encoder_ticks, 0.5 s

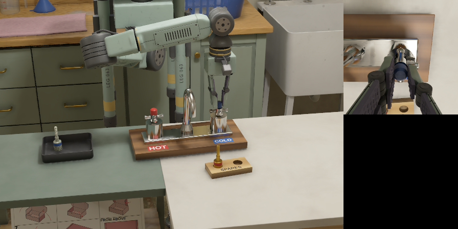R joints 33 108 -68 116 -64 101 85, 567 194 135, 0 0 -100, -7 100 0, 17. Torso joints 595. Camera 2087 -123 838, -89 10 -44, 12 99 -2
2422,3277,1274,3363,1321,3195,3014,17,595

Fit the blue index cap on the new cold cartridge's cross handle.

2420,3257,1258,3377,1298,3188,3018,8,596
